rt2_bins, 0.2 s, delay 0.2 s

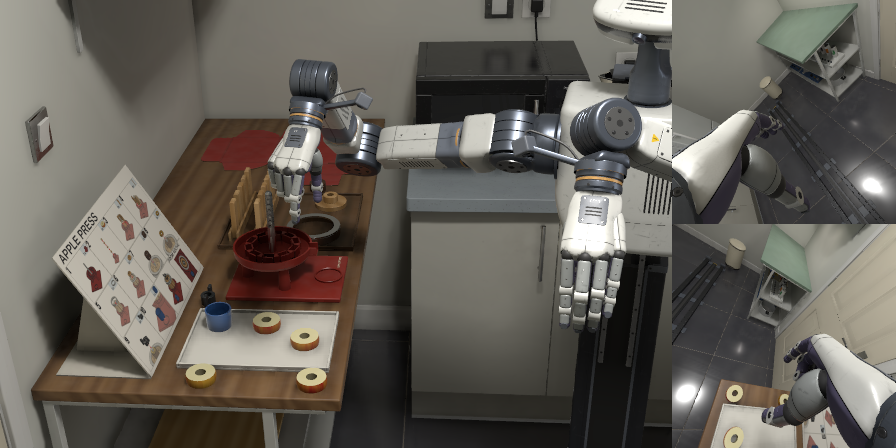R 337 -547 357, 2 5 -100, 99 -10 2, 50, tips 15 1 125, 15 90 126, 6 43 74, -10 40 66, -21 39 60. L 621 -71 417, 0 0 -100, -100 0 0, 96, tips 15 12 123, 21 -106 124, 4 -106 125, -13 -107 122, -28 -104 102. Base. Camera 1675 -29 1059, -84 -29 -46, -31 95 -4

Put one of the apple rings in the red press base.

0 114 108 104 140 124 102 151 127 127 128 128 129 128 127 128 128 128 127 128 128 128 128 128 128 128 128 128 128 0 128 128 128 128 128 128 128 128 128 128 128 128 128 128 128 128 128 128
